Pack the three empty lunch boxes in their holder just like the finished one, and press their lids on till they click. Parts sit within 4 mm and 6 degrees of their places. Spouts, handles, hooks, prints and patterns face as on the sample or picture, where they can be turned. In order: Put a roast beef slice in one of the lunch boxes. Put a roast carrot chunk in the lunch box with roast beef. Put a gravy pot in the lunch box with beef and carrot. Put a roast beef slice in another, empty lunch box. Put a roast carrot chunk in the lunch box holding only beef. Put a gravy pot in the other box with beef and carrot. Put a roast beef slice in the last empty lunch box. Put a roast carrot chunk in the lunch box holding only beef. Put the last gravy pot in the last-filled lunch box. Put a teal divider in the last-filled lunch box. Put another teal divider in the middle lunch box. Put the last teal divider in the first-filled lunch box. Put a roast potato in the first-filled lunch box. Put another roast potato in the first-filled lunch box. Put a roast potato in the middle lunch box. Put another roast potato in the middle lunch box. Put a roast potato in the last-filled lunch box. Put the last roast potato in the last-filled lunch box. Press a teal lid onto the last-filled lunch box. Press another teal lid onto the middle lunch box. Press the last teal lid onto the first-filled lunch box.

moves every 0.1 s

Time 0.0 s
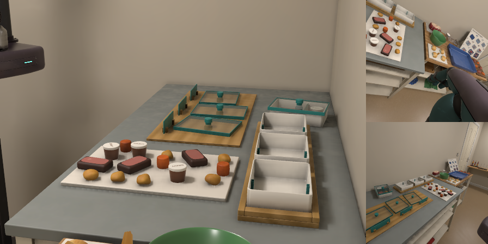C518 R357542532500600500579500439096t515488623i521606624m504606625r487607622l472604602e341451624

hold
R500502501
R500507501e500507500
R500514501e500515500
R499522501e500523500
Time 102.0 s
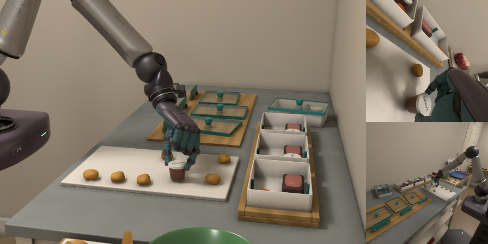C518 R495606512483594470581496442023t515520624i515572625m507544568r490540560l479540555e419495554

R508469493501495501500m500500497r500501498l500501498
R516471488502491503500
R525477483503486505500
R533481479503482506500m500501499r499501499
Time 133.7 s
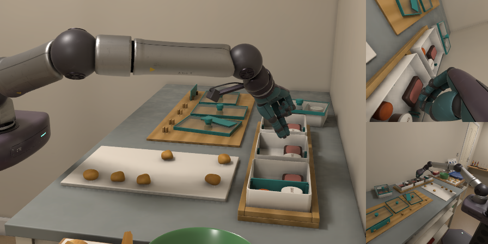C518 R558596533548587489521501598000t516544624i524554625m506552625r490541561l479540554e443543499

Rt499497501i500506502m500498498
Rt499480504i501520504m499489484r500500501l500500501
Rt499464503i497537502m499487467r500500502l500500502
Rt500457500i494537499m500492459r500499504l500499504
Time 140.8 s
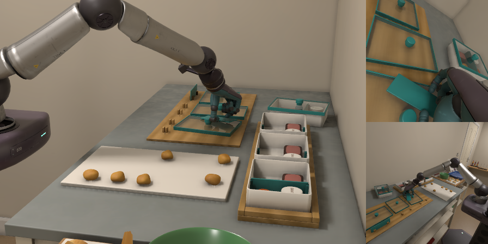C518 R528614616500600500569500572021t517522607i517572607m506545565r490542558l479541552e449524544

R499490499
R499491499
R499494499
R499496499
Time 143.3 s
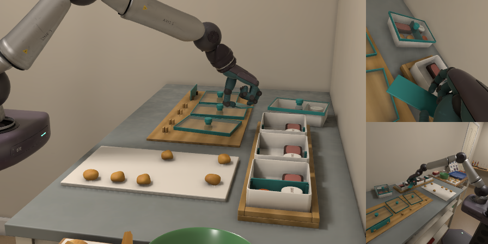C518 R540596587499600500596501527022t516522607i517572607m506545563r490543556l478542551e438510546

R511499469500517499500
R511499469499517500500
R511499469499517500500
R511499469499516500500
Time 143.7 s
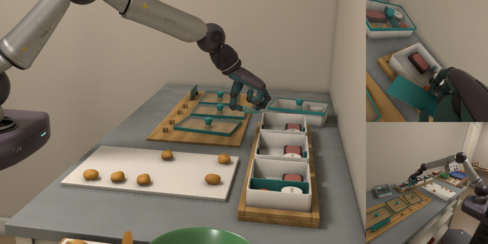C518 R544596577499600500600501507022t516522607i517572607m506545563r490543556l478542551e438510549

R511499469500516500500
R511499469500516500500
R510500472500515500500
R508502476500513499500e506507503
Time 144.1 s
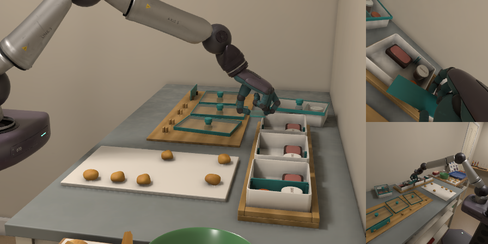C518 R548596567499600500599501488022t516522607i517572607m506545563r490543556l478542551e439511551

R505506482500510499500e506507502
R502510488
R501509494500503500500
hold
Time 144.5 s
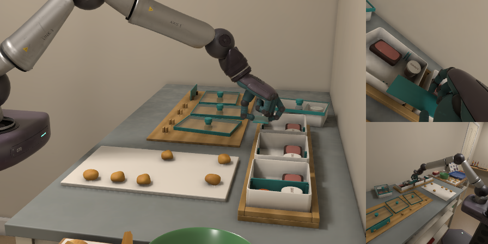C518 R549599562500600500598500480022t516522607i517572607m506545563r490543556l478542551e441513552

hold
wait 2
R498502500
R498505500
R498508500
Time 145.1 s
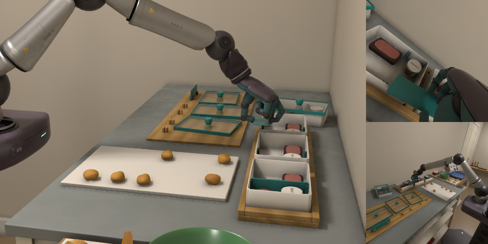C518 R549600562500600500598500479022t516522607i517572607m506545563r490543556l478542551e441513552

R499508500
R499509500
R498509500
R498509500
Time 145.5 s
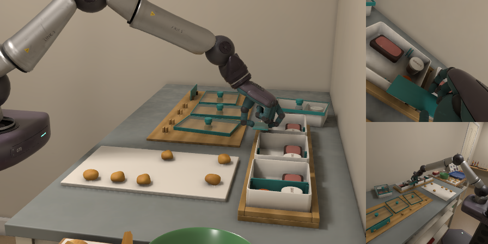C518 R549604563500600500598500479022t516522607i517572607m506545563r490543556l478542551e442515553

R498507500500501500500
R499505500
Rt500504499i501495498
Rt500501500i500498500
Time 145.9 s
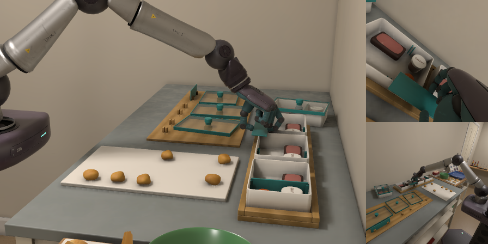C518 R549606563500600500598500479021t516522607i517572607m506545563r490543556l478542551e443515553

Rt500499500i500501500
Rt500497500i500504500
Rt499495500i499506500
Rt499495500m500499502r500499501l500499501
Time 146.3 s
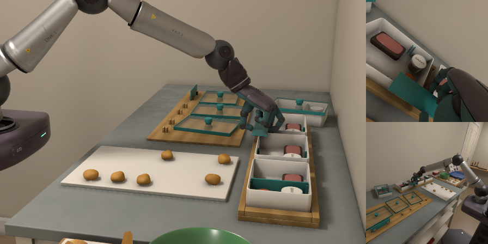C518 R549606563500600500598500478026t516519607i517575607m506545563r490543556l478542551e443515553

Rm500499505r500498504l500498504
Rt500498500m500500506l500499503
Rm500500506r500499507l501498503
Rm500500506l501499504
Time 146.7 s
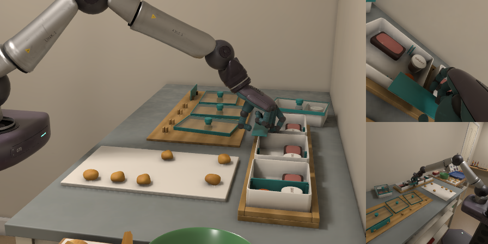C518 R549606563500600500598500478030t516516607i516578607m506545569r490541561l478540555e443515553

Rm500499505r500500504
Rr500500502l500500503
R499497499r500500502
R499491499m500500501
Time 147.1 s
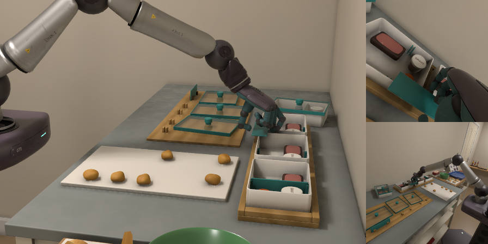C518 R549606563499600500598500478030t516516607i516578607m506544574r490541565l479539559e443515553

R499483499l500500501
R499474500
R498468500
R498468500
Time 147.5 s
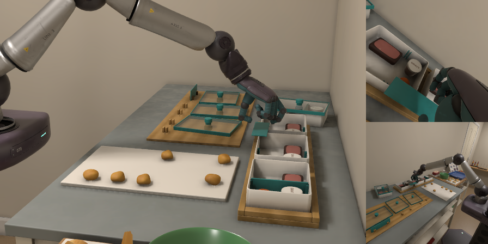C518 R549599563500600500598500478030t516516607i516578607m506544574r490541566l478539559e441513553

R499473499
R499483499
hold
hold
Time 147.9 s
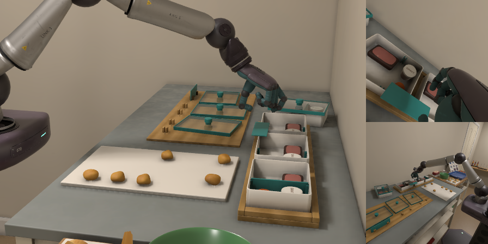C518 R549592563500600500598500478030t516516607i516578607m506544574r490541566l478539560e439511552

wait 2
Rt501500501i500501502m500500501
Rt502496508i500507510m500501511
Rt502487515i502517517m499512533
Rt500478515i504523514m499541547
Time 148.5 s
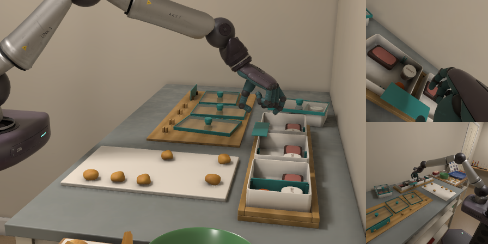C518 R549592563500600500598500478039t517511615i516587619m506545588r490541566l478539560e439511552

Rt498477508i507518506m500555537
Rt500485501i504508500
Rt499493499i504503499m501528502
hold
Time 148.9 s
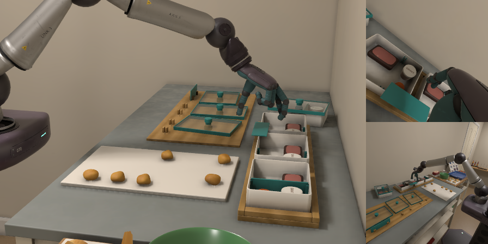C518 R549592563500600500598500478096t517489623i522602625m506600625r490541566l478539560e439511552

Ri502504499
Rt499500500
Rt499508501i500497500m500494500
R499499500500497501500t499516502i500488501m500487501
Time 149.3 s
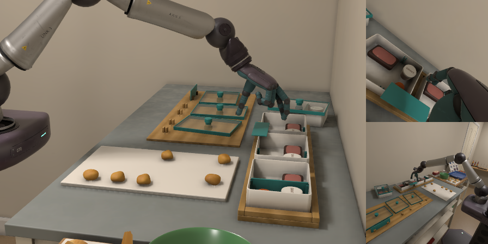C518 R549592563500600500598500478096t515489623i523604625m506605625r490541566l478539560e439511552

R498499500499493503500t500515501i500486501m500487501
R498499500499487505500t500512500i500489500m501488500
R498499501498482507500t500510500i500489500m501488500
R498499501497479509500t500512500i500489500m500488500
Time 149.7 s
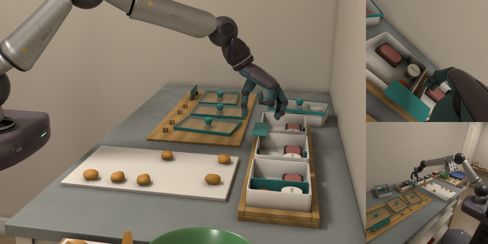C518 R549592563495600498599505491066t515507625i523588626m507588625r490541566l478539560e440512548

R498499502497478509500t500513500i500489500m500488500
R497499502496478509500t500510500i500489500m500488500
R497499502496478509500t500509500i500488500m500488500
R497499502495477509500t500509500i500487500m500488500
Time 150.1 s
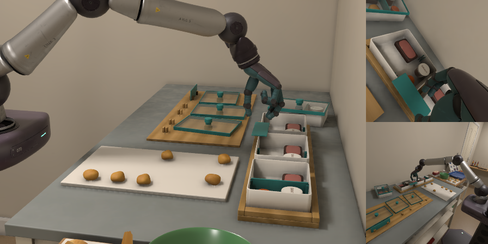C518 R548592564485598491597516515038t515520625i523573626m506573626r490541566l478539560e444517543

R497500502494477509500t500510500i500489500m500489500
R497500502494477508500t500506500m500494500
R496499502493477507500t500505500m500496500
R496499502493477507500t500502499i500497499m500498499
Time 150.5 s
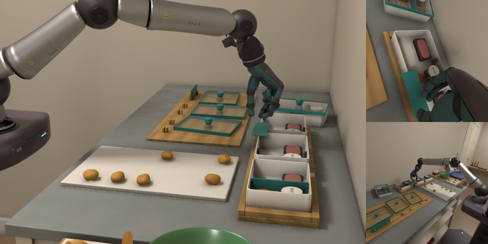C518 R547592564480596479588527539019t515529625i523563626m506563626r490541566l478539560e449524542

R496500503493477507500t501507498i500496499m500496499r500500498l501500498
R496500503492478506500t500502500i501500500m500500499r500499500l501500500
R495500503492478505500i500501500m500501500
R495500503492477505500r500500501l500500501
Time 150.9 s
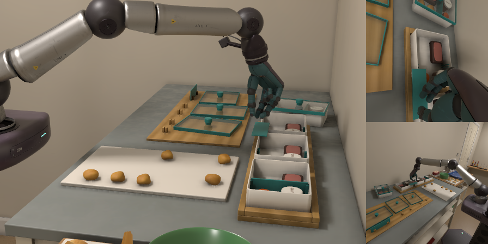C518 R546592565480592465573538557014t515533624i524561625m506561625r490540566l479539559e452529545

R495499502491477505500
R495500502491477504500
R494500503491477503500
R494500502491478503500
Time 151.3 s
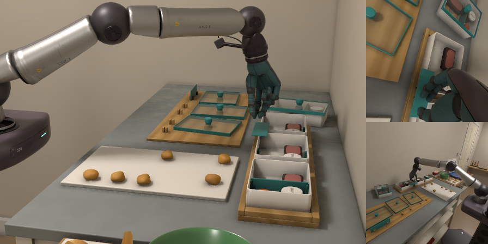C518 R545592565487586451553547570015t515532625i523561625m506562625r490540566l479539559e454533548

R494500502491478502500
R494500502491477502500
R494500502490477501500
R494500501490477501500
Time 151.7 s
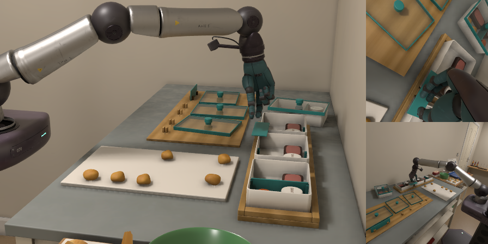C518 R544592566499580440532557576015t515532625i523561625m506562625r490540566l479539559e454532551

R494500502491477500500
R493500502491477499500
R493499502491477499500
R493500501491477499500e493487495
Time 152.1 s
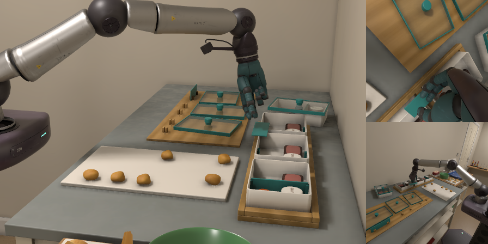C518 R544592566514574434514564576015t515532625i523561625m506562625r490540566l479539559e452528551

R493500501491477498500
R493500500491477497500
R493500500491477497500
R493500499492477497500
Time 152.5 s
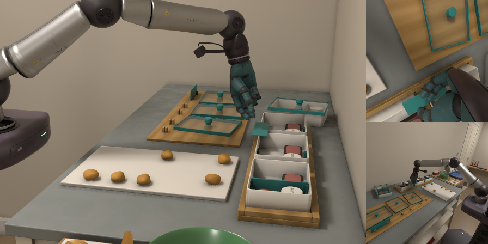C518 R542592567537565434494573568015t515532625i523561625m506562625r490540566l479539559e448522549

R494500499492477497500
R494500500492477496500
R493500500492477495500
R493500499493477495500
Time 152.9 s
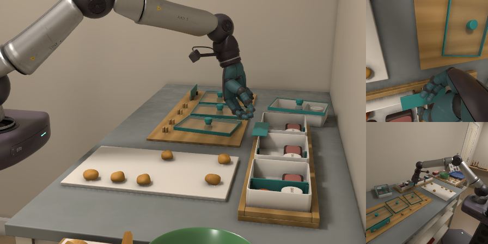C518 R541593567556557440480580557015t515532625i523561625m506562625r490540566l479539559e444517547

R493500499493477495500
R494500498494477494500
R494501498494477494500
R494500498494477493500
